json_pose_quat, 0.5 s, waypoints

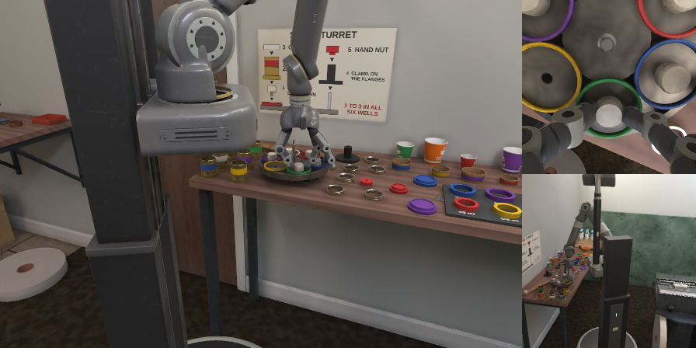R 318 306 71, 1 1 -100, 100 -4 1, 24, tips 0 -25 175, 30 98 175, 0 23 178, -30 96 176. Base. Camera 115 -693 458, 8 92 -39, 100 -9 -1
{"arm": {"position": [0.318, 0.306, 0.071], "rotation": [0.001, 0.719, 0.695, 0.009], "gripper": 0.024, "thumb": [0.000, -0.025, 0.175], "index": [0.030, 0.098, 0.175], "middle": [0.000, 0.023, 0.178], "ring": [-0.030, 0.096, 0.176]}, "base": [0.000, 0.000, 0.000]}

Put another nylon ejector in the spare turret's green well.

{"arm": {"position": [0.318, 0.305, 0.074], "gripper": 0.028, "thumb": [0.000, -0.028, 0.175], "middle": [0.000, 0.025, 0.178], "ring": [-0.030, 0.095, 0.176]}}
